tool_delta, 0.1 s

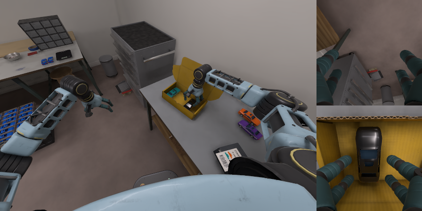R 223 546 451, 0 100 0, -70 0 72, 54, tips 19 -35 131, 19 35 131, -19 35 131, -19 -35 131. L -328 499 347, -3 98 19, -99 0 -16, 95, tips 18 56 131, 19 -56 131, -19 -56 131, -19 56 131. Base. Head -12 53. Camera 621, 0 80 60, 100 0 0

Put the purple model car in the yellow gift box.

R501462474501498487501i500500500m500500500r500500500 L500500500500500500501t500500500i500500500m500500500r500500500 B500500500
